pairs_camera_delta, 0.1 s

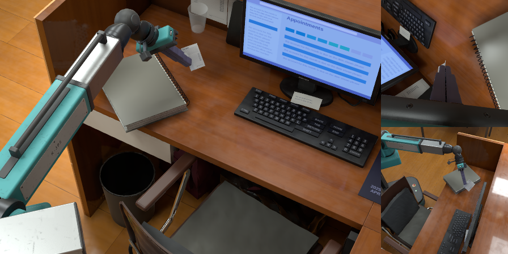R -12 -207 2006, 63 36 69, -77 23 59, 0. Camera 1542, -1 -65 -76

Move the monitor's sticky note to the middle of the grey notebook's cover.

position x=-43 y=-6 z=-3 rotation rx=-7.4 ry=-10.5 rz=-16.8 grip=+1
